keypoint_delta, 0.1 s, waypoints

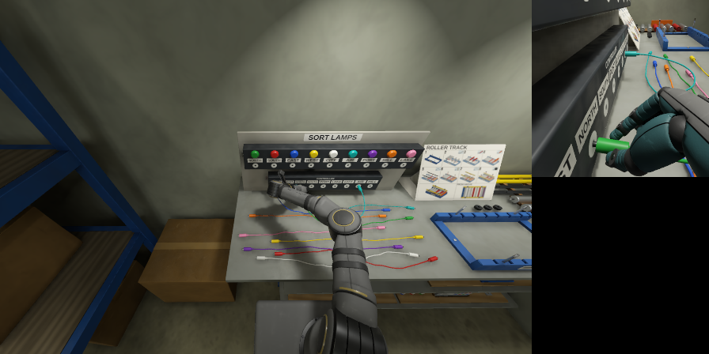R 176 650 643, 16 69 71, 98 -1 -21, 3, tips 6 30 104, 13 53 107, 6 38 53. Base. Head 0 42. Camera 741, 0 66 75, 100 0 0

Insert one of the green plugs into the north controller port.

R504503494490498504499498504t501495500i500502499m500500500 B500501500 E502500
